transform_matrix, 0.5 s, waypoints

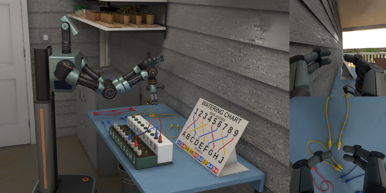R 658 -84 95, 10 4 -99, 8 -100 -3, 23, tips 0 -20 129, 12 19 131, -12 20 131. L 688 36 397, 42 -81 42, -87 -49 -8, 27, tips 0 23 130, 12 -22 131, -12 -22 131. Base. Camera 486 -2442 842, 4 96 -28, 100 -4 2
right matrix: 0.992 0.080 0.095 0.658 0.076 -0.996 0.041 -0.084 0.098 -0.033 -0.995 0.095; gripper: 0.023; thumb: 0.000 -0.020 0.129; index: 0.012 0.019 0.131; middle: -0.012 0.020 0.131
left matrix: -0.270 -0.868 0.417 0.688 0.331 -0.490 -0.806 0.036 0.904 -0.080 0.420 0.397; gripper: 0.027; thumb: 0.000 0.023 0.130; index: 0.012 -0.022 0.131; middle: -0.012 -0.022 0.131
base: 0.000 0.000 0.000

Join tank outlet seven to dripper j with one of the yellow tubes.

right matrix: 1.000 0.013 -0.004 0.636 0.013 -1.000 0.003 -0.090 -0.004 -0.003 -1.000 0.054; thumb: 0.000 -0.021 0.130
left matrix: -0.271 -0.867 0.417 0.688 0.328 -0.491 -0.807 0.036 0.905 -0.082 0.418 0.397
base: 0.000 0.000 0.001
